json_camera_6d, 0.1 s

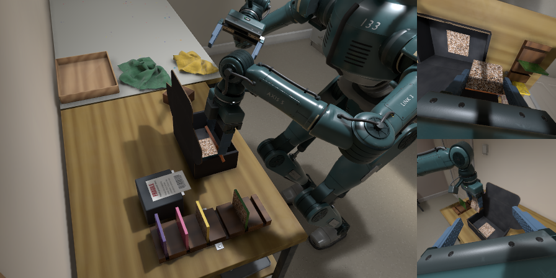R 63 -243 896, -41 83 -37, -90 -43 3, 110. L 20 0 826, -20 75 63, 36 65 -66, 74. Base. Camera 725, 3 -72 -70
{"right": {"position": [0.063, -0.243, 0.896], "rotation": [0.136, -0.346, -0.928, -0.901, -0.433, 0.030], "gripper": 0.110}, "left": {"position": [0.020, 0.000, 0.826], "rotation": [0.911, -0.097, 0.400, 0.361, 0.654, -0.665], "gripper": 0.074}, "base": [0.000, 0.000, 0.000]}

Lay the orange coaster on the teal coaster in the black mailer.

{"right": {"position": [0.063, -0.243, 0.896], "rotation": [0.136, -0.347, -0.928, -0.901, -0.432, 0.030], "gripper": 0.110}, "left": {"position": [0.011, -0.032, 0.867], "rotation": [0.919, -0.129, 0.373, 0.362, 0.656, -0.663], "gripper": 0.068}, "base": [0.000, 0.000, 0.000]}
